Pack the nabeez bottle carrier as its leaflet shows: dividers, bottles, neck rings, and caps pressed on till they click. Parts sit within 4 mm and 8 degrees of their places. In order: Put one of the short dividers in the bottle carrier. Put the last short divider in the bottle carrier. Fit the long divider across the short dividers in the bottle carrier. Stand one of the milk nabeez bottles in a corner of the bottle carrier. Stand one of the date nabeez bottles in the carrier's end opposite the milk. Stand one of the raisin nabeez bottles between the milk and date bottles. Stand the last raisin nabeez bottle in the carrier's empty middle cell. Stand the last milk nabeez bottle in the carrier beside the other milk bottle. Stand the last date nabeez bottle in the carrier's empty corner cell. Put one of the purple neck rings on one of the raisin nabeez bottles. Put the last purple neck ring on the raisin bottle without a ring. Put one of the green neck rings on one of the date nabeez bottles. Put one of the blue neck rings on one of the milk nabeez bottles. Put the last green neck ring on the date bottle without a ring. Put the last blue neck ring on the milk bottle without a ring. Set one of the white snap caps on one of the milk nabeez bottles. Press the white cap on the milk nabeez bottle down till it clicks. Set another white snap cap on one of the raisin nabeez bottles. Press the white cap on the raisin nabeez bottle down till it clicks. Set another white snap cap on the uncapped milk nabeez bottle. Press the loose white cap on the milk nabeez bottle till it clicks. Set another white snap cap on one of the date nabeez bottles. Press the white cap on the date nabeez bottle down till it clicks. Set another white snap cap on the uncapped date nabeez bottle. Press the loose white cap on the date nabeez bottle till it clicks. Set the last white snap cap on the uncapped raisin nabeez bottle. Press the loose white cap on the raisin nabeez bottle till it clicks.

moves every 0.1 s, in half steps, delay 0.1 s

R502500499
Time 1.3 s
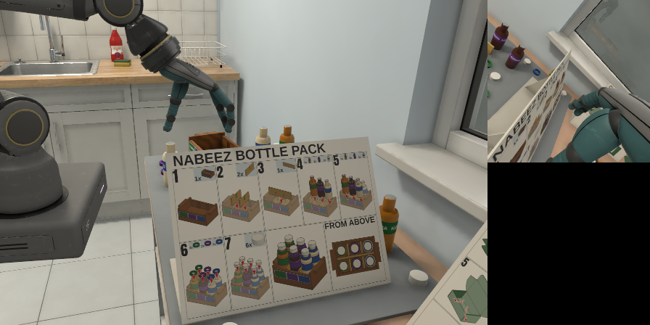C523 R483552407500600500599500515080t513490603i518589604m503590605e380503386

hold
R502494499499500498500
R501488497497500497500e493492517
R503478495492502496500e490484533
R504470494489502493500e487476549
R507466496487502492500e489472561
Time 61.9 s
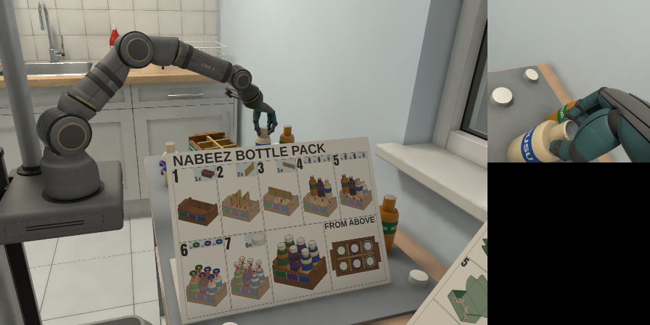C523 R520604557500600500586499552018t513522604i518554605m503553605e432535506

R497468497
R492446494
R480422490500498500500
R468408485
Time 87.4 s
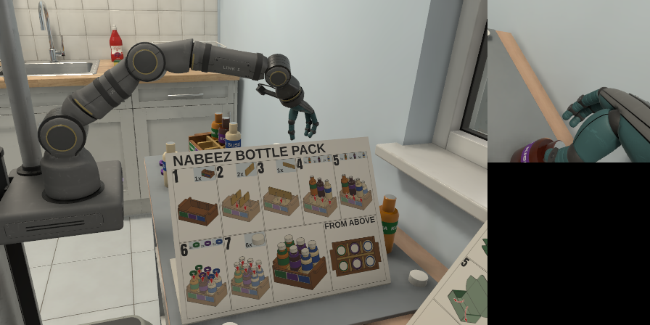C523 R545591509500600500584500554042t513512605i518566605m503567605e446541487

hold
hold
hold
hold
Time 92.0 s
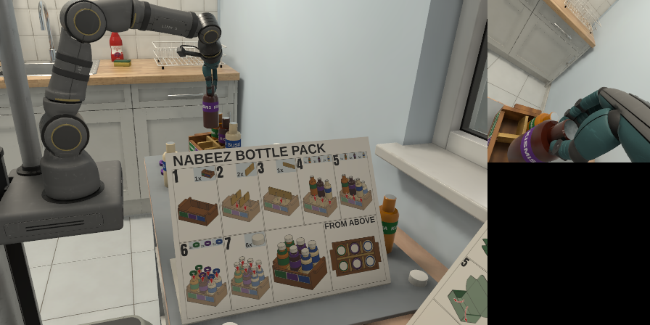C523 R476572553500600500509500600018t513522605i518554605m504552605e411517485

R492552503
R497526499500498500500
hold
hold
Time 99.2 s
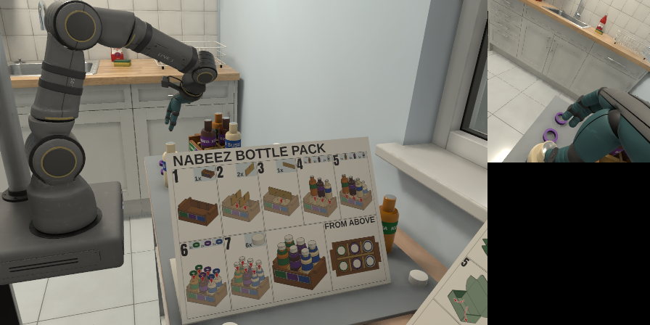C523 R451587515467594490473500596042t513512605i518566605m503566606e419516449

R499556503502500499500
R500538500
hold
hold
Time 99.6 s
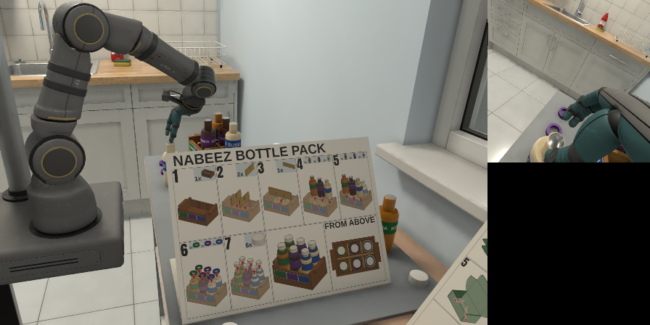C523 R451595516467594491473500596042t513512605i518566605m503566606e422517451

R502502499
hold
hold
R499518498t500507500i500495500m500494500
R499536498
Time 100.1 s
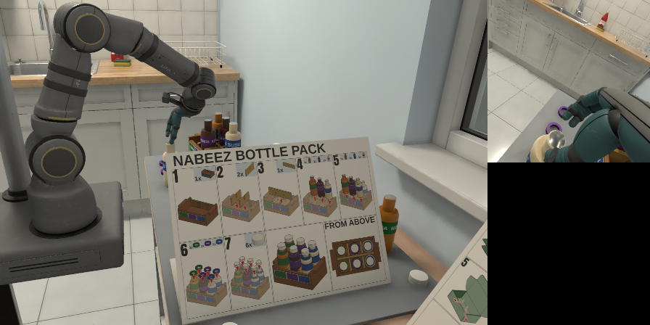C523 R451596516467594491473500596042t513512605i518566605m503566606e423518451

R499548498i500495500
R500546500t500506500i500494500m500494500
R501532497t500505500i500494500m500494500
Rt500505500i500494500m500494500
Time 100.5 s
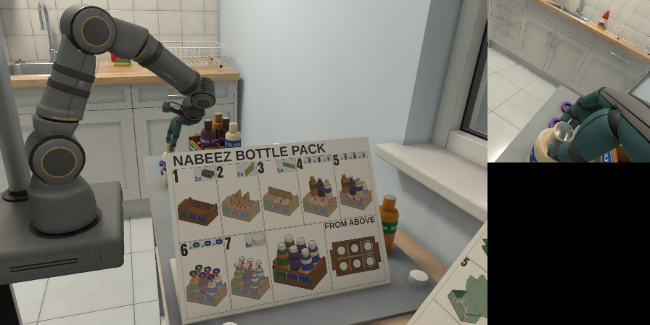C523 R451603516467594491473500596027t513519605i518559606m503559606e425519453

R501506497t500500499i500494500m500494500
Rm500494500
Rt500506499i499496499m500498499
Rt501515497i499494498m500498498
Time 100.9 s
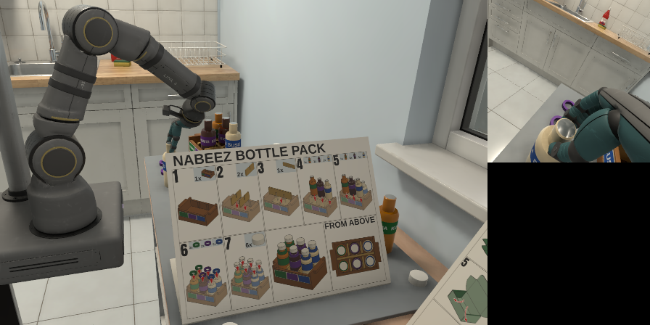C523 R451604516467594491473500596022t513519604i518554606m503553606e426519453

Rt502521495i499492497m500497498
Ri500490497m500495498
Ri499488496m500494497
hold
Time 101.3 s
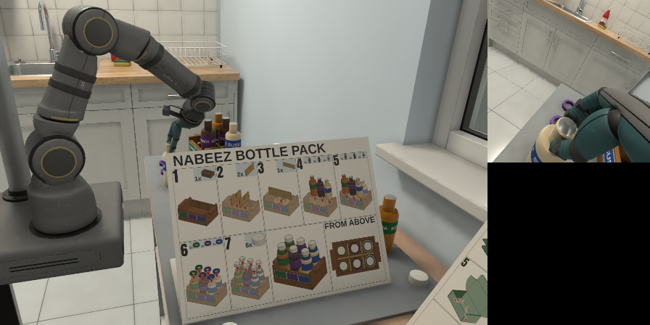C523 R451604516467594491473500596019t513523605i518555606m503554605e426519453

Rt501518495i499488496m501493498
Rt501519494m501494498
R502496499
R502488499i499487496
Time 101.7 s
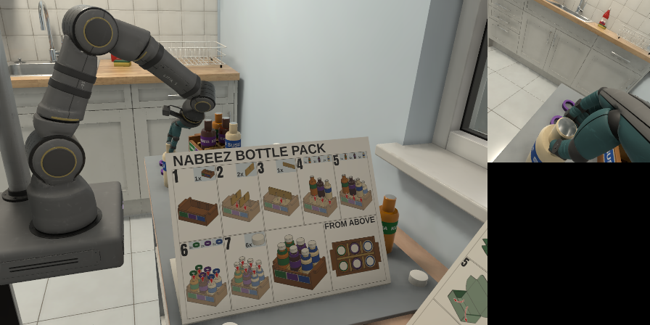C523 R451604516467594491473500596019t513523605i518555605m503554605e426519453

R505470503t501520494
R513448508500504500500
R536426526500514500500
R559408544500526500500
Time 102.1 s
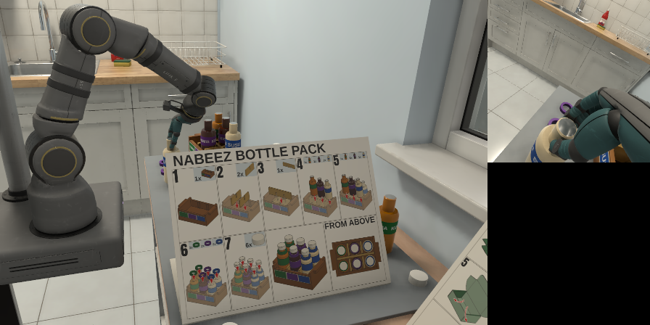C523 R452600516467594491473500596019t513523605i517555606m503554605e425519453

R582400561500536500500
R593398570500542500500
R600400574500544500500
R601408576500546500500
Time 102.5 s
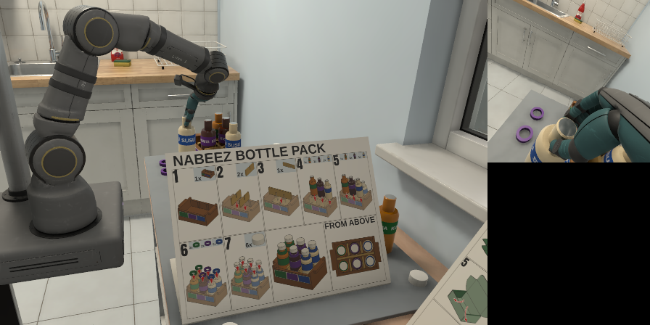C523 R464585526466594497491501600019t513523605i517555606m503554605e426519454

R600438574500544500500
R590476569502540499500
R567512549502530499500
R539534527
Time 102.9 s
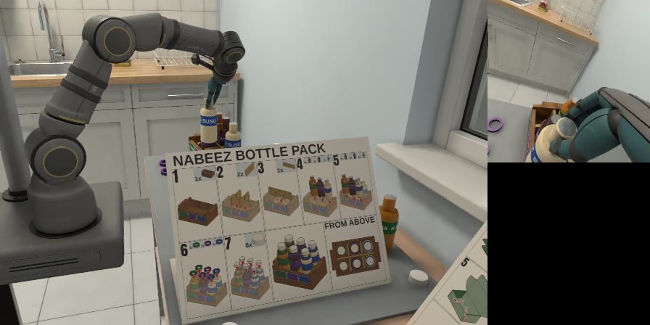C523 R479576537466594504514501599019t513523605i517555606m503554605e433524459

R516532510t500520493
hold
hold
hold
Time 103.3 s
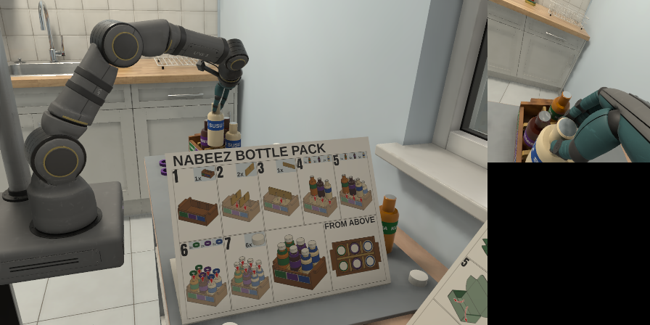C523 R482580540466594506520500598019t512523605i517555606m503554605e435526462

hold
hold
R499504498499500498500
R499512496501500496500
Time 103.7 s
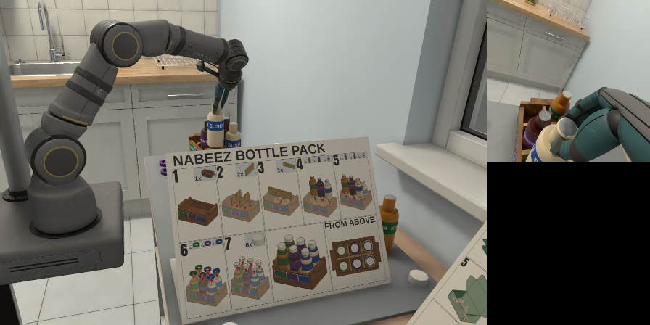C523 R482580540466594507520500598019t512523604i517555606m503554605e435526462

R499524496
R499534496
R499548498
R499560498
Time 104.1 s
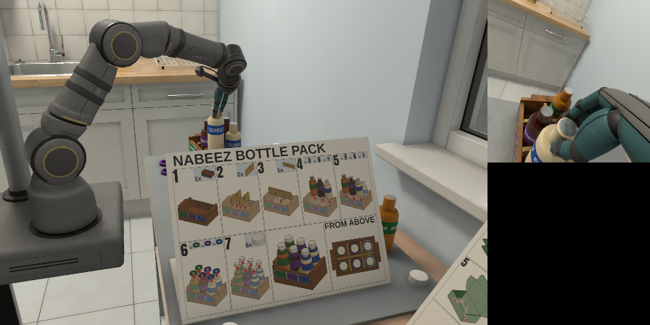C523 R482584540468595507520500598019t512523604i517555606m503554605e435526461

R502564499
R501560497
R501548497t502519494
R501536497
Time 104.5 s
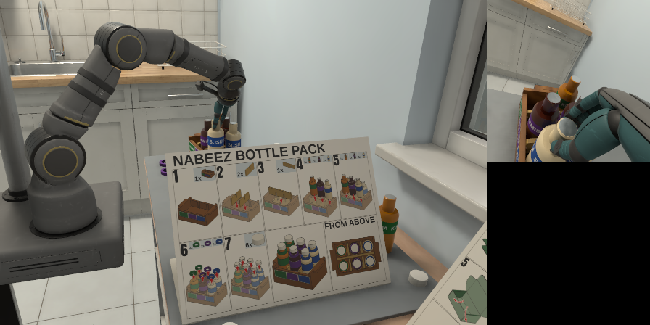C523 R482594540468595507519500598019t512523604i517555606m503554605e437527462

R499520498
hold
hold
hold
R501502497t501510498i500493498m500496499
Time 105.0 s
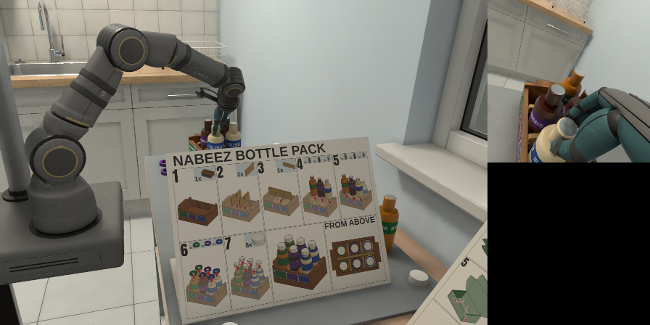C523 R482598540468595507520499598019t512522605i518555606m503554605e438528463

Rt499500500i500499500m500499500
Rt500499500i500501500m500501500
Rt500499500i500502500m500502500
Rt500498500i500502500m500503500
Rt500498500i500503500m500503500
Rt500492500i500509500m500508500
Rt500492500i500510500m500509500
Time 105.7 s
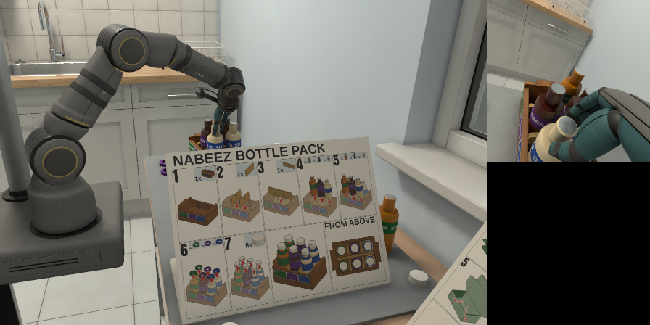C523 R482598540468595507520500598025t512520605i518558606m503557606e438528463

Ri500507500
hold
hold
hold
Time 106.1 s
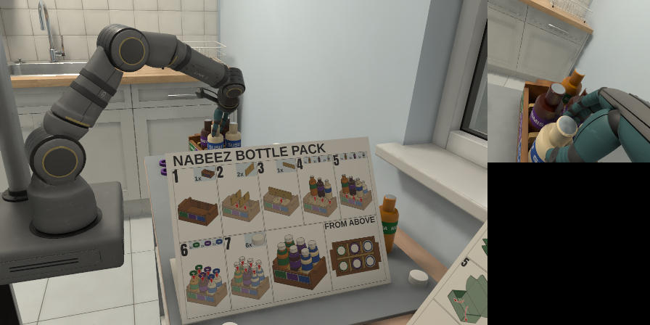C523 R482598540468595507520500598041t512513605i518567606m503566606e438528463

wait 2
R501486497
R504462494499500498500
R522434478497506492500
R549416452496512482500
R578416424492520471500
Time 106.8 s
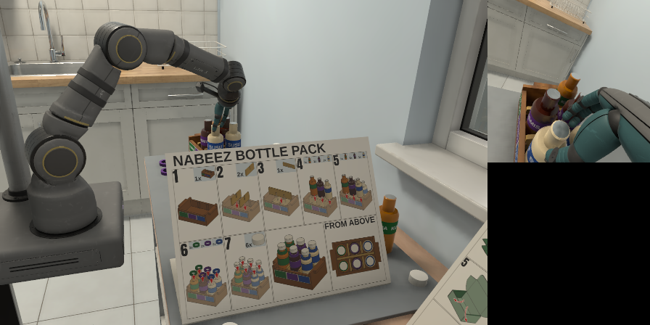C523 R483593538470595506521500598041t512512605i518567606m503566606e437527462

R601428403490524463500
R613446391486528458500
R620456384484530457500
R622462384483530455500
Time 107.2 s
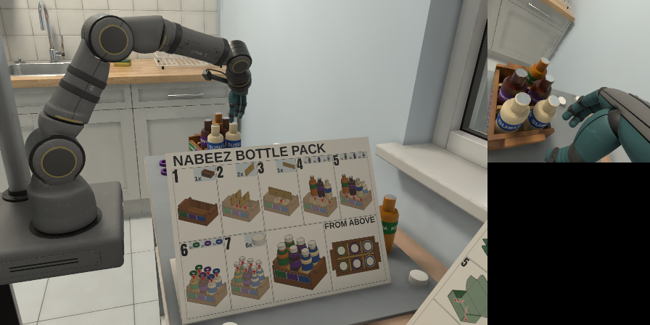C523 R499582524489599504533500594042t512512605i518567606m503566606e433523457

R623464383481530456500
R623466383479530456500
R622466384476530460500
R622466384474530460500e513508506
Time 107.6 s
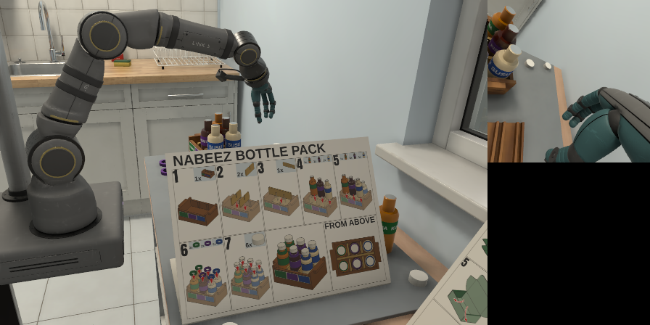C523 R519576505513599493548500588042t512512605i518567606m503566606e431521453

R622466386474530460500
R625468387472530461500
R625466387470530461500
R625468387469530464500
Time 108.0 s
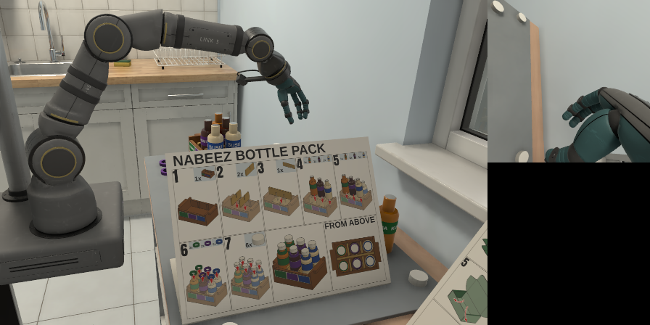C523 R538571487530592476562500579042t512512605i518567606m503566606e434523454

R625468387467530465500
R625470387465530465500
R627470388463530466500
R624476391464530468500
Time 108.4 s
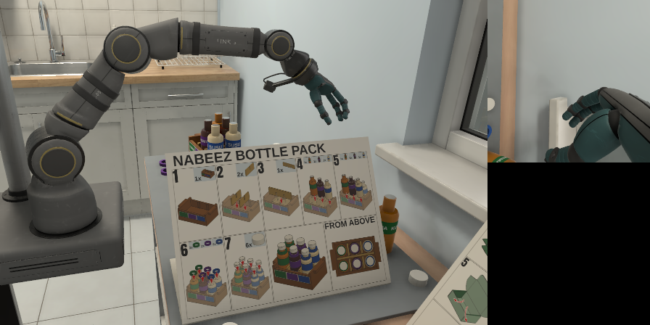C523 R558566468540580455574501567042t512512605i518567606m503566606e443529457

R620482397465528472500
R601504412469524477500
R578530432475518483500
R554570455484512489500
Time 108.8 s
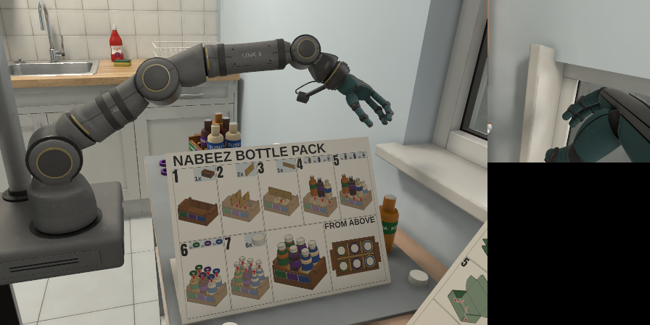C523 R574562453543565437582501557042t512512605i518567606m503566606e458545456

R533610472489508493500
R518634484494504496500
R507638489
R504614480
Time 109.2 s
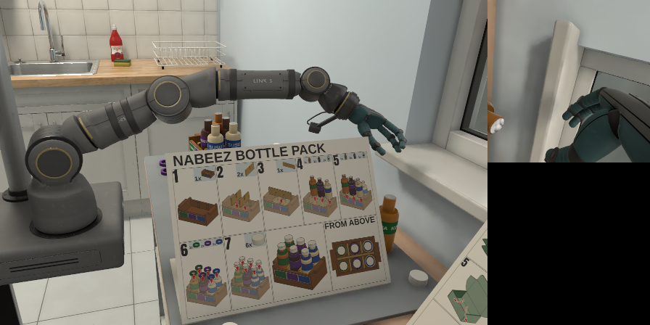C523 R581579447542558430586501552042t512512605i518567606m503566606e463554456

R506582460
R507558451
R505548458
R502540474
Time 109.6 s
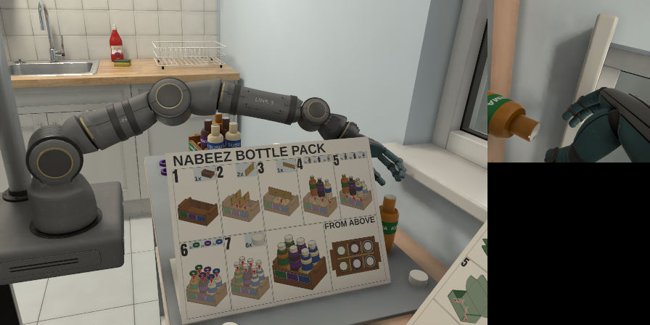C523 R582592441542557430586500552042t512512605i518567606m503566606e463556458

R501526489
hold
hold
hold
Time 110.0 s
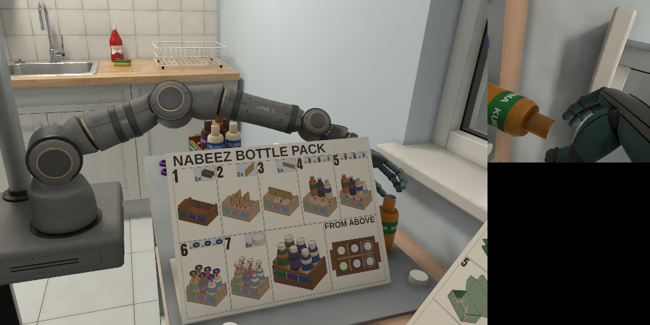C523 R583597439542557430586500552042t512512605i518567606m503566606e463557458

hold
R500518500t501507500i500493500m500494500
R500536500
R500550500m500494500
R500546500t500505499i500492499m500494499
R500534500t500505500i500493500m500494500
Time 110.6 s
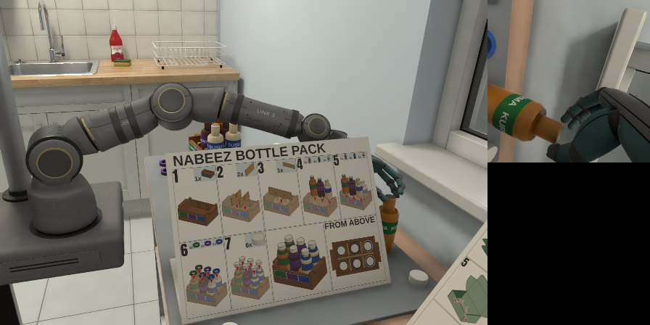C523 R583601439542557430586500552030t513518605i518560606m503561606e464559458

Ri500493500m500494500
Rt500499500i500499500m500495500
Rm500494500
Rt501503499i500496499m500499499
